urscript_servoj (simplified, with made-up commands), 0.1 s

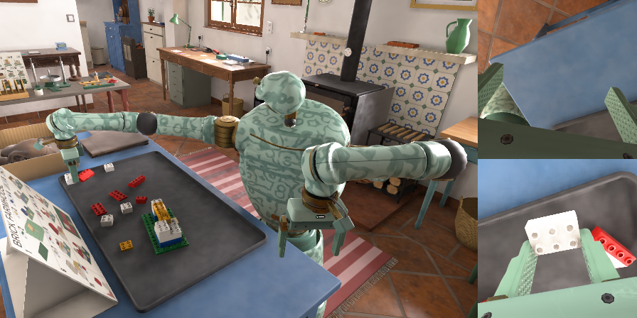R joints 107 77 -72 53 125 -126 48, 488 -686 58, 0 -1 -100, -48 -88 1, 46. L joints 148 36 -112 92 -96 111 -133, 568 196 182, 1 0 -100, 53 -85 1, 110. Torso joints 130. Base. Camera 1105 281 664, -80 -39 -46, -46 89 4
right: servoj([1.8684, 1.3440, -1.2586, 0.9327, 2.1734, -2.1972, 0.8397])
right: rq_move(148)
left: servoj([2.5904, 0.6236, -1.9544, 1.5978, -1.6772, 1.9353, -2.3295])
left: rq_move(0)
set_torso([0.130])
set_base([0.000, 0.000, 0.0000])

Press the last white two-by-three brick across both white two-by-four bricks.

right: servoj([1.8904, 1.3961, -1.2725, 1.1751, 2.2885, -2.2823, 1.0979])
right: rq_move(170)
set_base([0.000, 0.000, 0.0001])
